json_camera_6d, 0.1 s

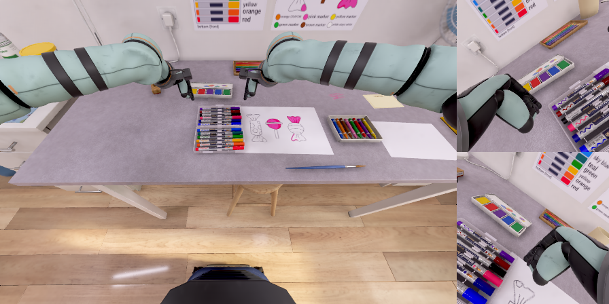R 60 -184 511, -26 54 80, -3 -84 55, 0, tips 17 37 68, 15 38 104, 5 37 63. L -123 -180 507, 26 53 81, 2 84 -55, 0, tips 18 -37 68, 14 -41 105, 5 -37 62. Base. Head 0 33. Camera 387, 0 -55 -84
{"right": {"position": [0.060, -0.184, 0.511], "rotation": [-0.965, -0.118, -0.233, -0.030, -0.836, 0.548], "gripper": 0.000, "thumb": [0.017, 0.037, 0.068], "index": [0.015, 0.038, 0.104], "middle": [0.005, 0.037, 0.063]}, "left": {"position": [-0.123, -0.180, 0.507], "rotation": [0.966, -0.158, -0.206, 0.020, 0.836, -0.548], "gripper": 0.000, "thumb": [0.018, -0.037, 0.068], "index": [0.014, -0.041, 0.105], "middle": [0.005, -0.037, 0.062]}, "base": [0.000, 0.000, 0.000], "head": [-0.001, 0.576]}

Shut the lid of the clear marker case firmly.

{"right": {"position": [0.061, -0.173, 0.525], "rotation": [-0.965, -0.118, -0.233, -0.030, -0.836, 0.548], "gripper": 0.000, "thumb": [0.017, 0.037, 0.068], "index": [0.015, 0.039, 0.105], "middle": [0.005, 0.037, 0.063]}, "left": {"position": [-0.123, -0.168, 0.523], "rotation": [0.966, -0.158, -0.205, 0.020, 0.837, -0.548], "gripper": 0.000, "thumb": [0.018, -0.037, 0.068], "index": [0.014, -0.041, 0.105], "middle": [0.005, -0.037, 0.062]}, "base": [0.000, 0.000, 0.000], "head": [-0.001, 0.576]}
